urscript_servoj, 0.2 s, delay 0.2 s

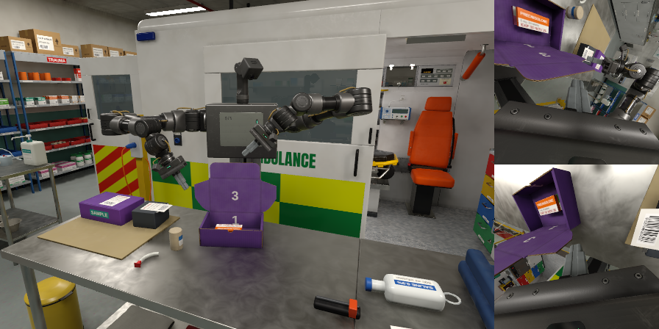R joints 92 58 -91 128 -60 11 -16, 421 -211 185, 0 52 -85, 0 -85 -52, 0. L joints 111 41 -96 128 -37 13 11, 419 44 333, 0 -74 -67, 0 -67 74, 0. Torso joints 835. Base. Camera 1543 138 586, -96 -8 -26, -8 100 -1
servoj([1.6124, 1.0038, -1.5937, 2.2284, -1.0438, 0.1955, -0.2836]) # right
rq_move(255) # right
servoj([1.9368, 0.7136, -1.6806, 2.2392, -0.6415, 0.2347, 0.1891]) # left
rq_move(255) # left
set_torso([0.835])
set_base([0.000, 0.000, 0.0000])

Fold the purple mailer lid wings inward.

servoj([1.6129, 0.9987, -1.5945, 2.2229, -1.0450, 0.1991, -0.2873]) # right
servoj([1.9357, 0.7166, -1.6813, 2.2383, -0.6412, 0.2365, 0.1855]) # left
set_base([0.000, 0.000, -0.0001])
